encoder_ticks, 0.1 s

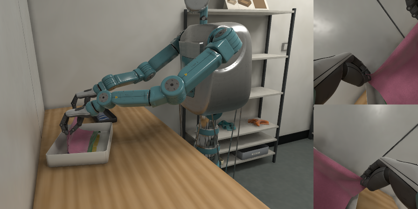R joints 56 6 -56 59 -9 -55 66, 692 -91 150, 38 -6 -92, 91 -13 39, 0, tips 15 42 123, 20 56 125, 4 57 125. L joints 56 12 -49 50 12 -31 37, 718 139 130, 38 -6 -92, -91 13 -39, 0, tips 14 -42 123, 19 -56 125, 4 -54 124. Torso joints 367. Base. Camera 583 1167 532, -23 -93 -29, -97 24 -2
2683,2115,1413,2714,1941,1419,2801,0,15,42,123,20,56,125,4,57,125,2681,2185,1488,2621,2179,1700,2465,0,14,-42,123,19,-56,125,4,-54,124,367,0,0,2048

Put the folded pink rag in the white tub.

2679,2100,1408,2664,1909,1464,2828,0,18,64,113,20,43,119,4,49,121,2680,2161,1496,2561,2143,1754,2478,0,18,-64,113,20,-40,118,5,-48,121,367,0,0,2048
